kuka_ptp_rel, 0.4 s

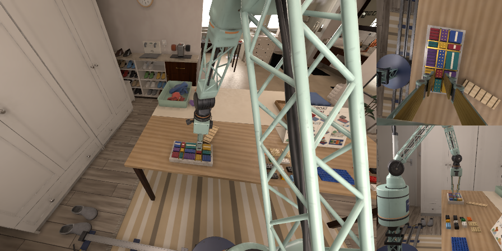R joints -21 34 125 0 20 -70, 602 218 122, 0 0 -100, 100 0 0, 34. Torso joints 147. Base. Camera 63 221 783, 73 10 -67, 13 -99 0

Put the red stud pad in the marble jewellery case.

PTP_REL {A1 -2.78, A2 -4.63, A3 -3.67, A4 -0.08, A5 8.36, A6 2.87}
